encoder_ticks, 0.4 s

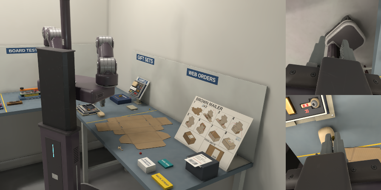R joints -42 42 41 80 -3 18 -15, 344 61 79, 0 -2 -100, 86 -50 1, 7. L joints 60 29 47 112 1 -7 -25, 181 396 96, 0 0 -100, 58 -81 0, 35. Torso joints 825. Base. Camera -1155 -1071 742, 85 45 -29, 48 -88 4
1573,2527,2511,2962,2014,2251,1876,7,2726,2373,2582,3320,2058,1964,1768,35,825,0,0,2048

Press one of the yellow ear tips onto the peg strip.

1431,2690,2388,2762,2037,2401,1989,7,2726,2373,2582,3320,2056,1964,1770,35,825,0,0,2048
